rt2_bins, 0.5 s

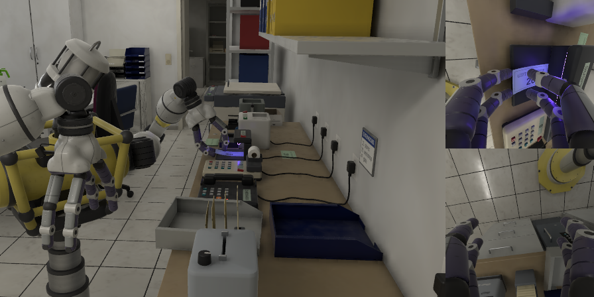R 628 -169 953, 0 0 -100, -61 79 0, 202, tips 29 -117 235, 29 116 235, -29 116 235, -29 -116 235. L 99 759 868, 33 34 -88, 62 63 48, 35, tips 29 30 234, 29 -31 235, -29 -31 235, -29 30 235. Camera 1635 -585 1442, -72 64 -27, 66 75 1

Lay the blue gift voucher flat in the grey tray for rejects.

0 128 128 128 128 128 128 0 128 128 128 128 128 128 128 128 128 128 128 128 135 135 141 129 126 128 212 128 128 128 128 129 128 128 129 128 128 128 128
